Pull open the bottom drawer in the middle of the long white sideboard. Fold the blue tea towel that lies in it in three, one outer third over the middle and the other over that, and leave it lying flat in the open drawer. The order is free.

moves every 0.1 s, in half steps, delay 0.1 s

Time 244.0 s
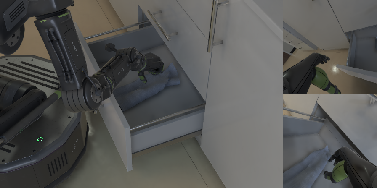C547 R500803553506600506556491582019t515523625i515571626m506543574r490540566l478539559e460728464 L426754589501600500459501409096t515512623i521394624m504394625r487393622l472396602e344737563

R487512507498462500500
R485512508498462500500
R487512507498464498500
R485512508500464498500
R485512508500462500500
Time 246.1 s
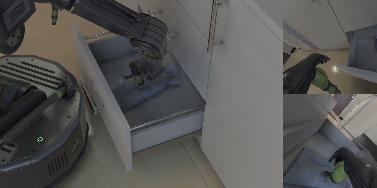C547 R491816558502599513462489592019t515523625i515571626m506543574r490540566l478539559e501706496 L426754589501600500460500409096t515512623i521394624m504394625r487393622l472396602e344737563

R497516506
R499516506
R499516506500500498500
R498514504
R497514506
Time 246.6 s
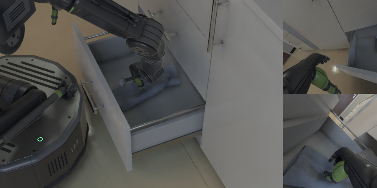C547 R491821559502599513460489591019t515523625i515571626m506543574r490540566l478539559e498709499 L426754589501600500459500409096t515512623i521394624m504394625r487393622l472396602e344737563

R499514506
R498508504
hold
hold
hold
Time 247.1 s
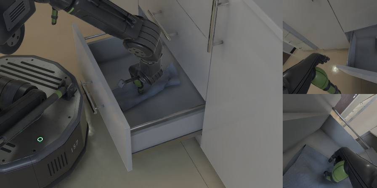C547 R491823560502599513460489591019t515523625i515571626m506543574r490540566l478539559e497711501 L426754589501600500459500409096t515512623i521394624m504394625r487393622l472396602e344737563

hold
R502500500502510502500
R504500502504520502500
R504498502504528502500
R506498501506532501500
R506498499506530501500
